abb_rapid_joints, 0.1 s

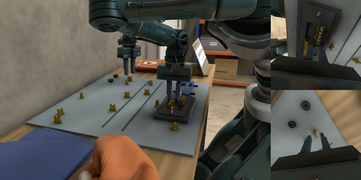R joints 88 39 -106 86 -90 72 -108, 511 -212 56, 0 1 -100, -42 -91 -1, 30. L joints 87 16 -113 127 -107 73 25, 249 28 44, 0 0 -100, 100 1 0, 16. Torso joints 393. Base. Camera 100 795 355, 33 -88 -34, -94 -35 -1
T_ROB_R: MoveAbsJ [87.9,39.3,-105.9,86.1,-90.1,72.3,-108.1], vmax, fine, tool0;
T_ROB_R: g_MoveTo 30.4;
T_ROB_L: MoveAbsJ [87.5,15.6,-113.3,127.5,-106.9,72.5,25.3], vmax, fine, tool0;
T_ROB_L: g_MoveTo 16.1;
Set_torso [392.7];
Set_base [0.0,0.0,0.0];

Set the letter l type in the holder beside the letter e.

T_ROB_R: MoveAbsJ [86.7,38.7,-106.2,85.3,-90.8,71.2,-108.6], vmax, fine, tool0;
T_ROB_R: g_MoveTo 20.0;
T_ROB_L: MoveAbsJ [87.6,16.2,-113.5,127.9,-107.1,72.5,25.2], vmax, fine, tool0;
T_ROB_L: g_MoveTo 11.4;
Set_base [-0.2,0.0,0.0];
